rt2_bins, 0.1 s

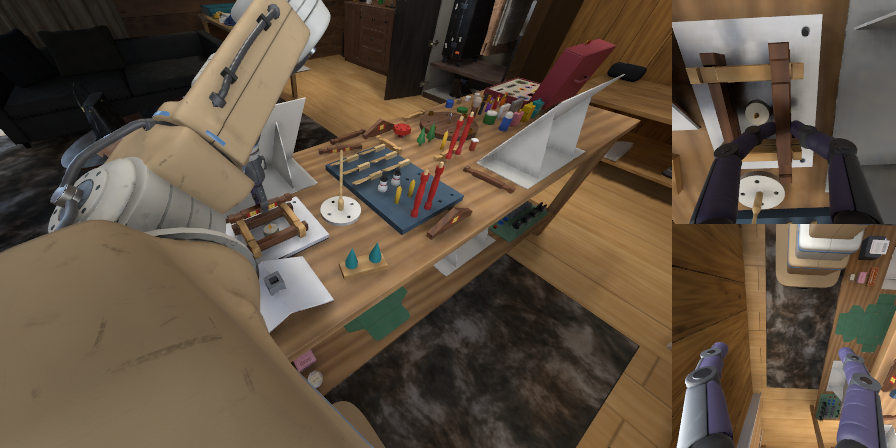R 367 -177 305, 0 0 -100, 0 100 0, 126, tips 0 -74 146, 0 74 147. L 210 613 78, 0 0 -100, 3 100 0, 12, tips 0 13 145, 0 -15 146. Base. Head 55 45. Camera 73 69 537, 40 58 -71, 82 -57 0

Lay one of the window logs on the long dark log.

0 128 128 128 128 128 128 0 128 128 128 128 128 128 128 129 127 128 128 128 255 128 128 128 128 128 128 128 128 128 128 128
